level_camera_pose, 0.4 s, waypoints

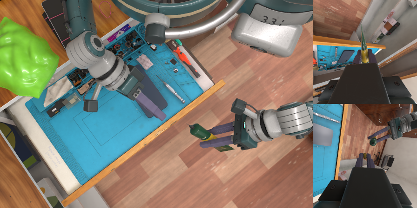R 13 690 113, 62 65 -43, 51 -76 -42, 11. L 136 762 60, -65 75 -12, -21 -33 -92, 20. Camera 886, 1 98 20, 100 -1 0
R503673278562565457551424458011 L534690265435575488479467408020

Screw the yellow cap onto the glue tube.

R511670278572558462554419479008 L534690265435575488479467408013
